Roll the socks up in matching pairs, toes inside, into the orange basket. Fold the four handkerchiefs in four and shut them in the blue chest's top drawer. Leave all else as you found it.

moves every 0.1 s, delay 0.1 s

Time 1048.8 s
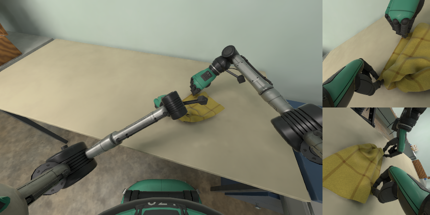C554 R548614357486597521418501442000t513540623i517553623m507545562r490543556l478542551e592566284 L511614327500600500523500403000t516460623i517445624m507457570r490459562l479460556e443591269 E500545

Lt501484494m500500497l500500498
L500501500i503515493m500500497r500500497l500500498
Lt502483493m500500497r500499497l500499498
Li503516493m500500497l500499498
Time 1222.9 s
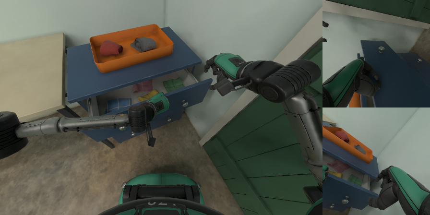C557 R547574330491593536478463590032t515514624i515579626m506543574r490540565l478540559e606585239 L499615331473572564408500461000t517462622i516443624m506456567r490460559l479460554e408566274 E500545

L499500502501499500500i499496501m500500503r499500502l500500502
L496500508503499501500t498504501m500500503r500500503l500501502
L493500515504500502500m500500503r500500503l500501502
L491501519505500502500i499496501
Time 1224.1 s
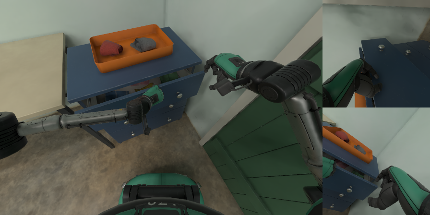C557 R547574330491593536478463590032t515514624i515579626m506543574r490540565l478540559e606586239 L492616346468559574408500460005t516467624i516438625m507456572r490459564l479461558e408566274 E500545

L491500518505500502500e501497503
L493500515504499502500t499499500i500502500m500500499
L495500512t499496499i500505499m500500497r500500498l500500498
L496500510502500501500t499495499i500506499r500500497
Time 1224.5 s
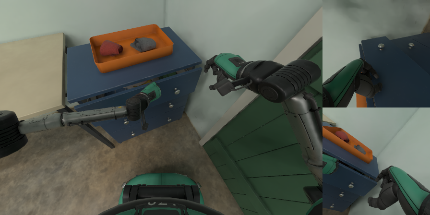C557 R547574330491593536478463590032t515514624i515579626m506543574r490540565l478540559e606586239 L489616353466552578409500460005t516467623i516438625m507456572r490459564l479461558e408566274 E500545

L495500510t499497499i500503499m500500497l500500498
L495500510502500500500t499501500i500499500m500500497r500500497l500499498
L496500509t499503501i500497501r500499498
L498500506501500501500i499496501m499500500r500499500
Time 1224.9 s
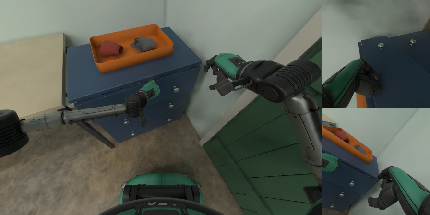C557 R547574330491593536478463590032t515514624i515579626m506543574r490540565l478540559e606586239 L487616357465550579409501460000t517464622i516442624m507456568r490459561l479460555e408566275 E500545

Lt498504501m500500502r500500501l501500501
Li499497501m500500503r500500502l501501502
Lt499503501
L499500501t499503501i500497501m500500502r500500502l500501502
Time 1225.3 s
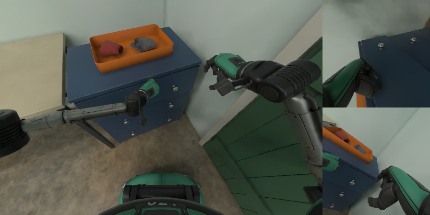C557 R547574330491593536478463590032t515514624i515579626m506543574r490540565l478540559e606586239 L487616358465549580409500460003t516467623i516440624m507456570r490459562l479460556e409566275 E500545

L499500502m500500502
L498500504r500501502
L498500505l500500501
L498500505m500500501
L499500503
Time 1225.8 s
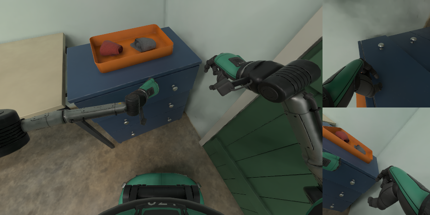C557 R547574330491593536478463590032t515514624i515579626m506543574r490540565l478540559e606585239 L486616359465549579409500459005t516467624i516438625m507457572r490460564l479461558e409566275 E500545

L499500502t499502500i499498500m499500502r500500502l500500502
L499500502
L499500503m500500502
L499500503
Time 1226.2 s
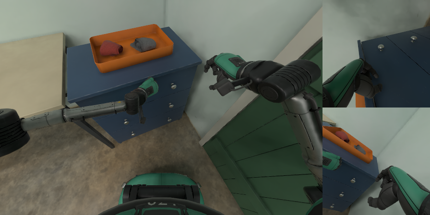C557 R547574330491593536478463590032t515514624i515579626m506543574r490540565l478540559e606585239 L486616360465549579409500460008t515470624i515436625m506457573r490460565l478461559e409565275 E500545

L499499503
L498499503
L498500503
L498500503
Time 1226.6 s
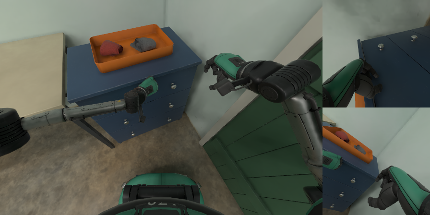C557 R547574330491593536478463590032t515514624i515579626m506543574r490540565l478540559e606585239 L485616362465549580409500460009t515470624i515435625m507457574r490460566l478461560e409565276 E500545

L499499503
L499499504
L498500505500500499500
L500500500500500500500
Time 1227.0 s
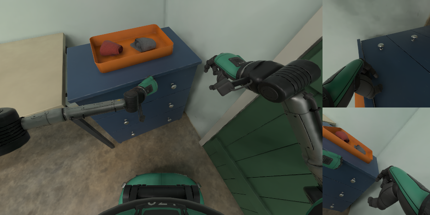C557 R547574330491593536478463590032t515514624i515579626m506543574r490540565l478540559e606586239 L485616362465550579408500460009t516471624i515436625m507457574r490460566l478461560e409565276 E500545

hold
Lt499500501
hold
hold
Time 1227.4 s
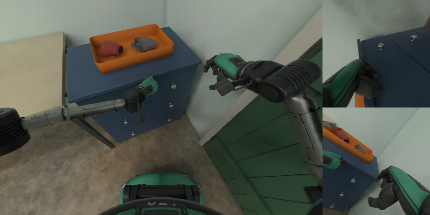C557 R547574330491593536478463590032t515514624i515579626m506543574r490540565l478540559e606585239 L485616362465550579409500460009t515471624i515436625m507457574r490460566l478461560e409565276 E500545

hold
Rt500497500i500503500 L501499495499500499500t499503500i500498500
Rt500493500i500507500 L503498488498500499500t499510499i500492500
Ri500507500 L505497484498501499500t500511499i500491500
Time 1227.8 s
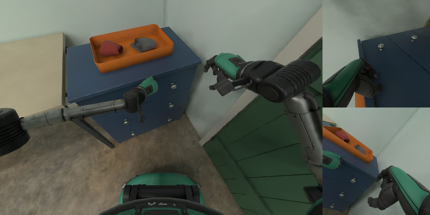C557 R547574330491593536478463590034t515513624i515581626m506543574r490540565l478540559e606585239 L486616361465551579409500460011t515472625i515434625m507457575r490460566l478461560e409565275 E500545

L505497483t501507500i500493500
L504497484498500499500
Rt500497500i500502500 L504497484t500501500i500498500
Rt500492500i500508500 L504495484497500499500t500506500i500493500
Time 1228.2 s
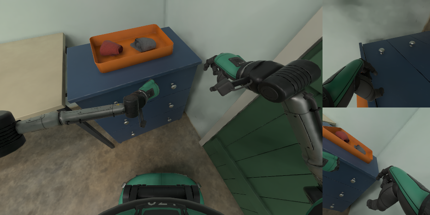C557 R547574330491593536478463590043t515507624i515587626m506543574r490540565l478540559e606586239 L488615354467553578408501460025t515481625i515426625m506457575r490460566l478461560e407565274 E500545

Rt500487500i500513500 L504494483495500498500t500512500i500488500
Rt500484498i500515498 L503492484494499498500t500516500i500484500
Ri500510498 L503492484494499498500t500518500i500483500
Rt500494499 L503492484494500497500t500518499i500484499e495493500
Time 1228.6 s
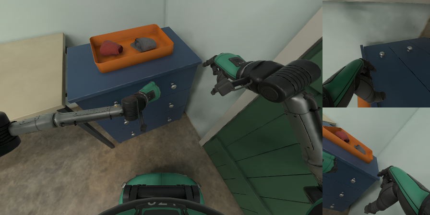C557 R547574330491593536478463590066t515492624i515602625m506543574r490540565l478540559e606585239 L489612347468559574408500460046t515495625i515410625m506457575r490460566l478461560e405564273 E500545

L503493483494500497500t500514498i500487498e495493500
L503493483494499498500
L503493483494499498500
L503492484495500498500
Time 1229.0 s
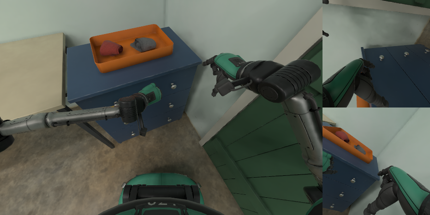C557 R547574330491593536478463590071t515488623i515605624m506543574r490540565l478540559e606586239 L490610340470565569409500460070t515511623i515395624m506457575r490460566l478461560e403562273 E500545

L504492484495500497500
L503493484494500497500
L503493483494500498500
L503492483494499498500
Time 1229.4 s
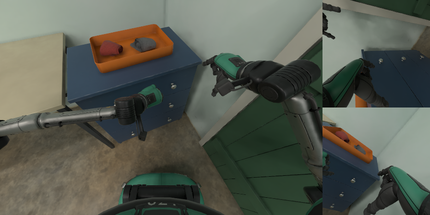C557 R547574330491593536478463590071t515488623i515605624m506543574r490540565l478540559e606586239 L492607333472572564409501459071t515512623i515395624m506457575r490460566l478461560e402561272 E500545

L503492484494499498500
L503493484494500498500
L503493484495500498500
L503493484495499497500
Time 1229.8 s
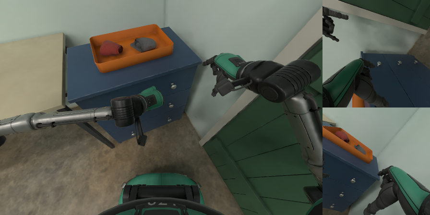C557 R547574330491593536478463590071t515488623i515605624m506543574r490540565l478540559e606586239 L493604326474578557409500459071t515512623i515395624m506457575r490460566l478461560e401560271 E500545

L503493485495499498500
L502496490496500499500e499495502
L501498496
hold
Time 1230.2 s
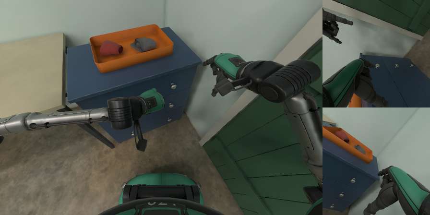C557 R547574330491593536478463590071t515488623i515605624m506543574r490540565l478540559e606586239 L495602320476582552409500459071t515512623i515395624m506457575r490460566l478461560e400559271 E500545

hold
hold
hold
hold
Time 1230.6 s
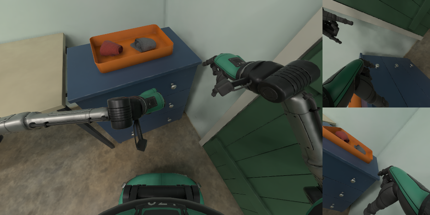C557 R547574330491593536478463590071t515488623i515605624m506543574r490540565l478540559e606586239 L495602320476582552409500459071t515512623i515395624m506457575r490460566l478461560e400559272 E500545

hold
hold
hold
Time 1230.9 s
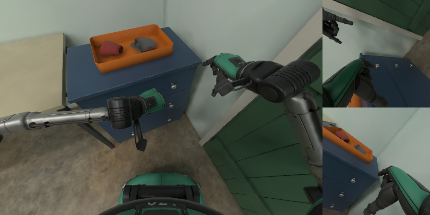C557 R547574330491593536478463590071t515488623i515605624m506543574r490540565l478540559e606586239 L495602320476582552409500459071t515512623i515395624m506457575r490460566l478461560e400559272 E500545

hold
hold
hold
hold
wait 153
done
